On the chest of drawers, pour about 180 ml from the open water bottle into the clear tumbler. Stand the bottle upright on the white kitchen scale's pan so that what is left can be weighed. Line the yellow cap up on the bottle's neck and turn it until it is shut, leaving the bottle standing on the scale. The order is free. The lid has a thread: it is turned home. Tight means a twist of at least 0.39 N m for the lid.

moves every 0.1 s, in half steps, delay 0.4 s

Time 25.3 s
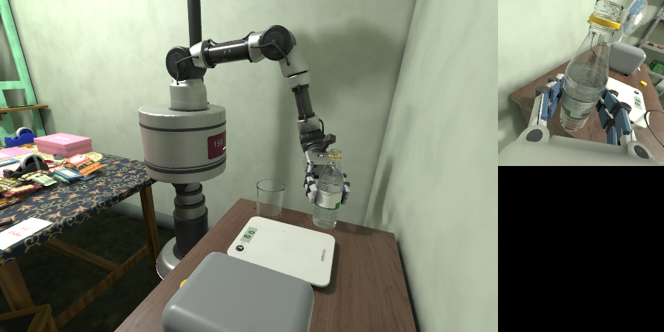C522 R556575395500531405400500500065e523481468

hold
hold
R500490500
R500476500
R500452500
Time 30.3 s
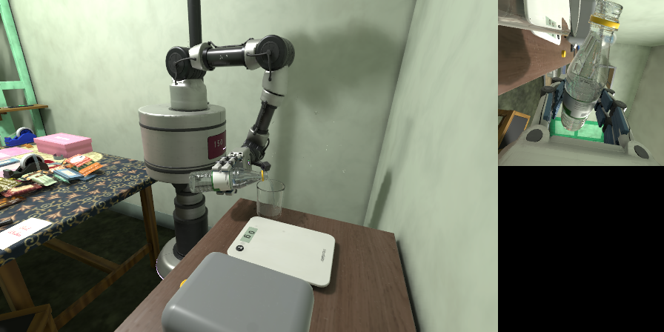C522 R486571405469504405487401500059e520488459

R500498500
R500496500500500502500
R500496500500500504500
hold
R500498500
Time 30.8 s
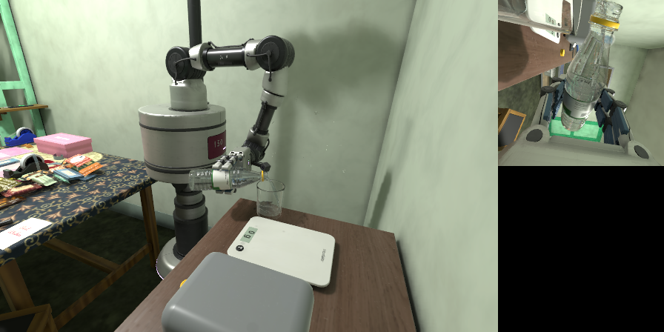C522 R486571405469503405490400500059e521489459

R500496500500500502500
hold
R500498500500500502500
R500498500498500504500
hold
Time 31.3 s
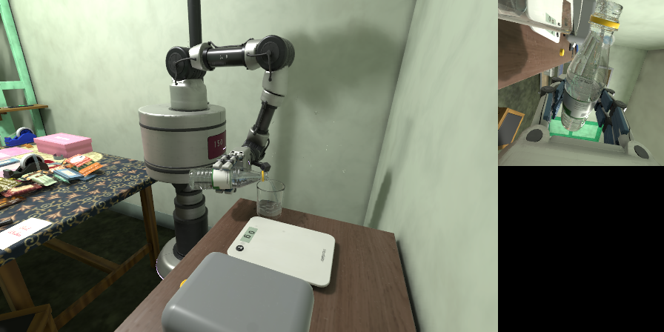C522 R486570405469503405492400500059e520488459

R500496500500500502500
hold
R500496500500500502500
hold
R500498500500500502500
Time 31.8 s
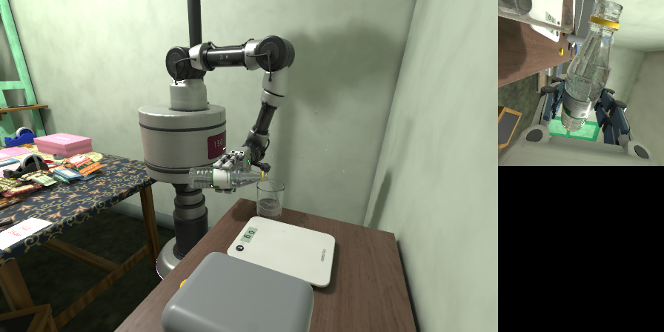C522 R486570405469502405494400500059e520488459

R500498502500500502500
hold
R500498500498500502500
R500498500498500504500
R500498500
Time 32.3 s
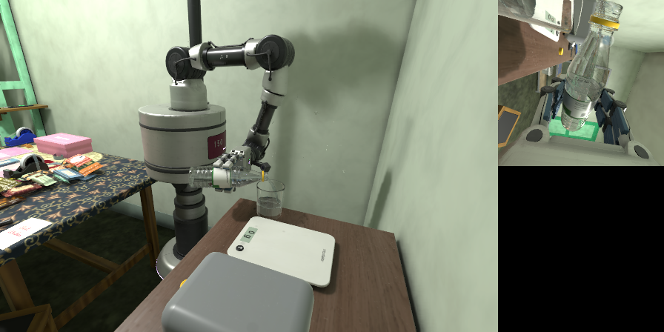C522 R486570405469502405496400500059e520488459

R500496500500500502500
hold
R500498500500500502500
hold
R500498500500500502500
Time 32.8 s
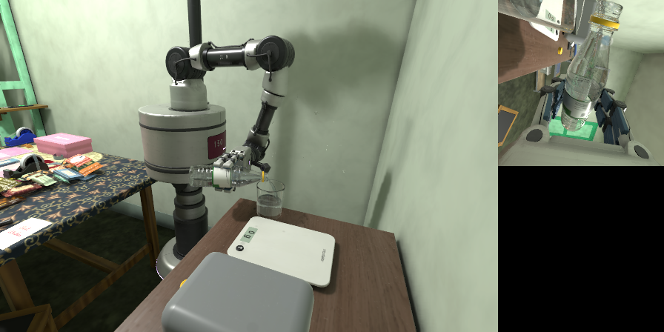C522 R486569405469500405498400500059e521489459

R500496500500500502500
R500496500500500502500
R500498500500500502500
R500498500500500502500
R500498500500500502500
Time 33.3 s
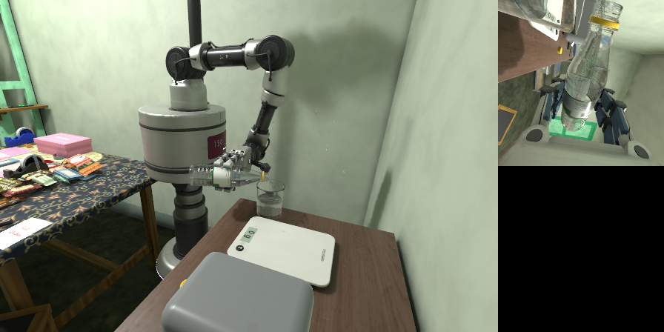C522 R486569405469500405499400500059e521488459

R500498500500500502500
R500498502500500502500
hold
R500504500500500494500
R500510500499500486500
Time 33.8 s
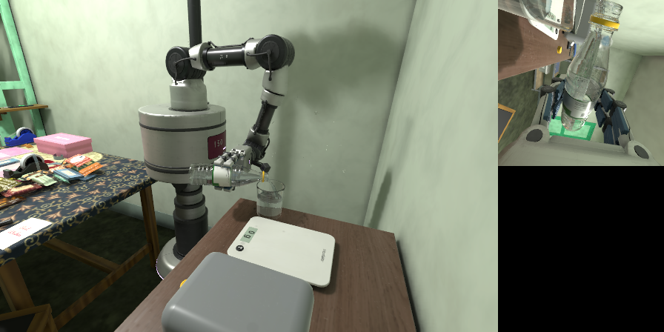C522 R486568405469500405501400500059e520488459

R500516500499500478500
R500520500498500472500
R500522500500500470500
R502520500500500470500
R504512500500500470500
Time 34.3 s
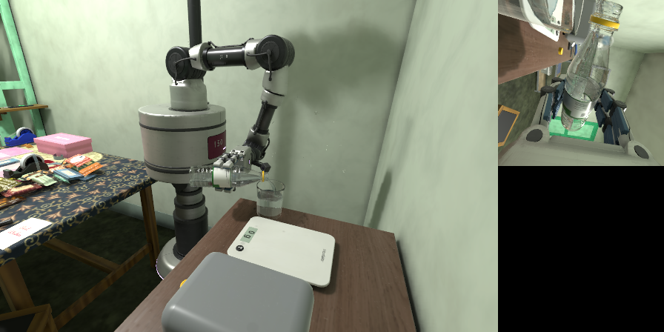C522 R486570405469502405495400500059e521488459

R506502500500500470500
R508492500498500472500
R510486499498500474500
R506488502499500484500
hold
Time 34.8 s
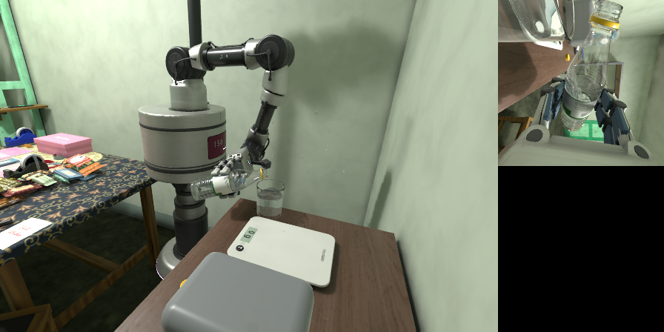C522 R487574405471510405467405500059e520488459

R500498500
hold
R500500500500500500500
hold
hold
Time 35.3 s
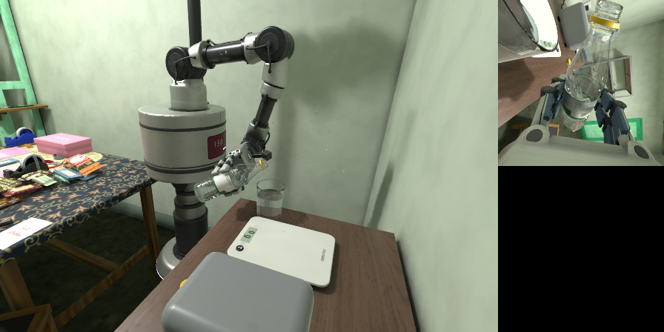C522 R488572405473514405453412500059e520483460

hold
R502496500500500498500
R504492500500500492500
R510486499499500484500
R514480499499500478500
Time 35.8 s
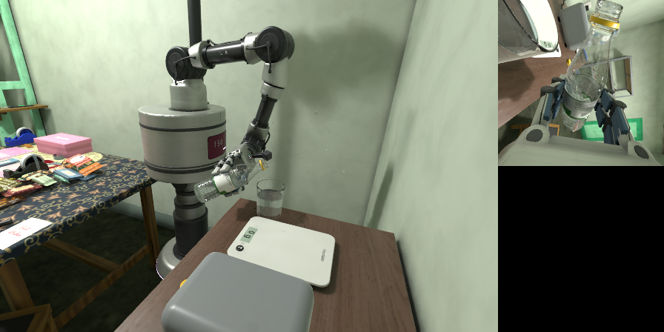C522 R488572405473514405453412500059e520483460

R518474499500500472500
R518470499500500468500
R516472491498500464500
R511478483498502464500
R504484474498502466500
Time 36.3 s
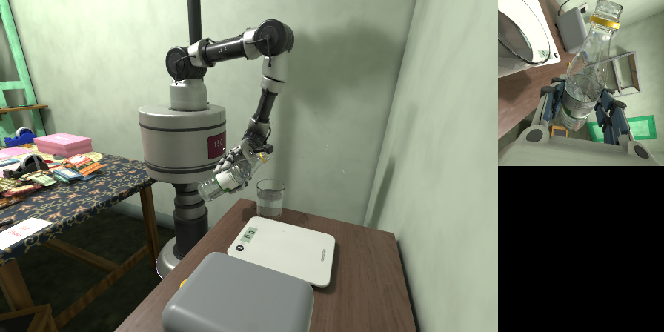C522 R490569405475518405442419500059e519478460

R500488464500500466500
R493494454500500464500
R487498447498500464500
R483502441498500464500
R480506435500500464500
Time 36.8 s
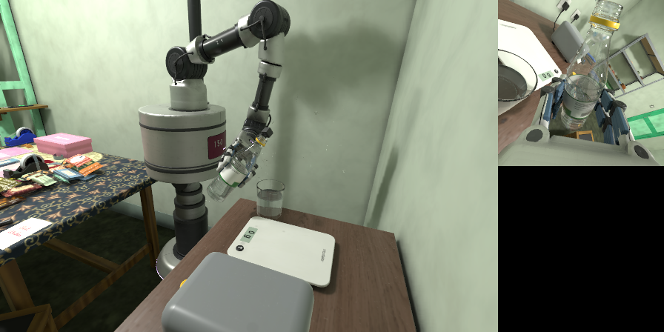C522 R493564401481525405419442501059e515467458

R478506433500500464500
R478508433498500464500
R478510435498500466500
R480512439498500468500
R485522455501500478500
